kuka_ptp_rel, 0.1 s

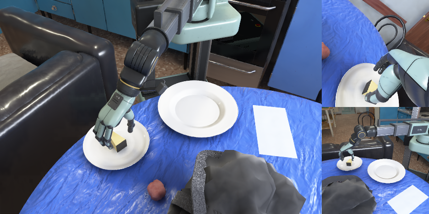R joints 35 94 106 120 -18 -61 31, 627 -448 71, 1 0 -100, 47 -88 0, 61, tips 15 9 124, 21 85 126, 4 85 126, -13 85 122. Torso joints 483. Camera 1120 -474 677, -67 20 -71, 29 96 0

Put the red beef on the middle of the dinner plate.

PTP_REL {A1 -0.89, A2 0.45, A3 5.8, A4 5.6, A5 1.72, A6 0.07, A7 -3.27}
GRIP(71.5)
